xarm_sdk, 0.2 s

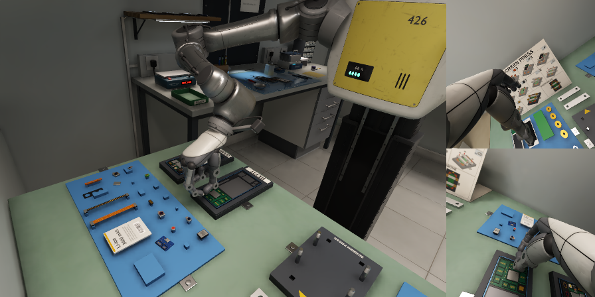R 567 -135 843, 6 19 -98, 99 -11 3, 0, tips 18 43 123, 19 59 125, 7 47 70, -11 45 61. L 589 306 1112, 0 0 -100, -100 0 0, 104, tips 9 10 133, 25 -112 135, 7 -113 135, -11 -113 131. Base. Camera 850 219 1229, -60 -63 -50, -75 65 7
right.set_servo_cartesian([567.2, -134.7, 843.2, 178.0, -11.2, 84.1])
right.set_gripper_position(0)
right.move_thumb(18.3, 42.6, 122.5)
right.move_index(19.0, 59.2, 124.6)
right.move_middle(7.3, 46.9, 69.6)
right.move_ring(-10.7, 44.8, 61.4)
left.set_servo_cartesian([588.6, 306.1, 1111.8, 179.9, 0.0, -90.0])
left.set_gripper_position(850)
left.move_thumb(8.8, 9.9, 133.1)
left.move_index(24.9, -112.4, 134.9)
left.move_middle(6.5, -112.6, 135.3)
left.move_ring(-11.4, -113.2, 131.3)
base.move(0.0, 0.0, 0.0)

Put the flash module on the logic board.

right.set_servo_cartesian([551.2, -127.6, 835.4, 178.4, -11.2, 84.1])
right.move_thumb(18.3, 49.4, 119.6)
right.move_index(20.3, 52.1, 121.1)
right.move_middle(7.3, 47.9, 68.5)
right.move_ring(-10.7, 44.8, 61.0)
left.set_servo_cartesian([588.9, 306.0, 1111.7, 179.9, -0.1, -90.0])
base.move(0.0, -0.2, 0.0)
